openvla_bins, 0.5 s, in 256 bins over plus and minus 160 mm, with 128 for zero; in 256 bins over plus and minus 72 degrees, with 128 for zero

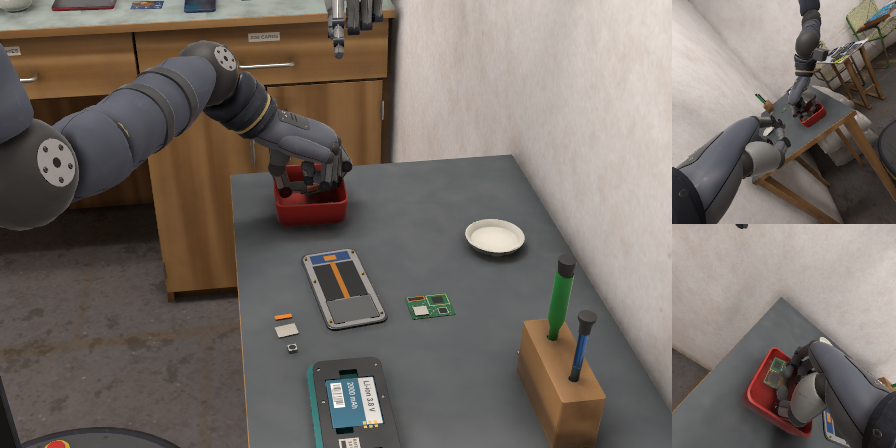R -27 -37 1123, 10 82 57, 98 -17 7, 4, tips 18 32 106, 19 59 105, 7 44 68, -10 41 60, -22 40 54. L 14 -250 1260, 4 97 24, -7 -23 97, 0, tips 32 -78 94, 29 -110 121, 5 -41 64, -10 -38 59, -22 -37 55. Base. Camera 1489, -1 -83 -56

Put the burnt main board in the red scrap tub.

128 128 128 128 128 128 2 129 138 125 130 116 125 128 127 128 128 128 127 128 128 127 128 128 128 128 128 128 0 128 128 128 128 128 128 128 128 128 128 128 128 128 128 128 128 128 128
